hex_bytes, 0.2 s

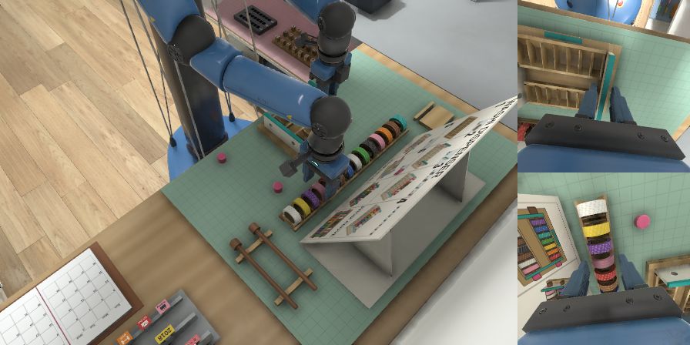R 99 766 476, 0 100 0, -67 0 74, 54. L 139 764 744, 0 100 0, 74 0 67, 26. Base. Camera 832, -4 83 55, 100 5 0

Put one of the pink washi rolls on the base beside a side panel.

7F97F78A58008008006CF79B7EF71D7FF8018526D5800800800
